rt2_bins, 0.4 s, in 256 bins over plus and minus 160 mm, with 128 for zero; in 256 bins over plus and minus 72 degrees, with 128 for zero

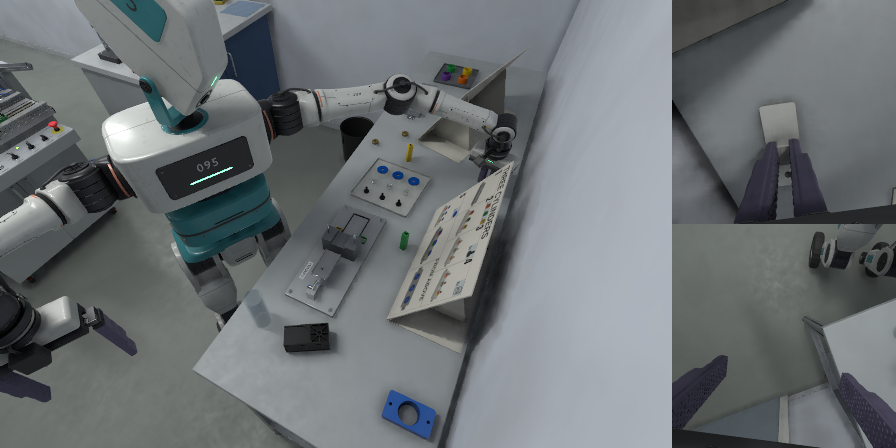R 419 -336 267, 0 0 -100, 0 100 0, 128. L 357 766 23, -4 12 -99, -96 -28 0, 13. Base. Camera 815 -58 872, -55 31 -77, 53 85 -4

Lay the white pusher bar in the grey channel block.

0 128 128 128 128 128 128 0 128 128 140 128 128 128 255 128 128 128
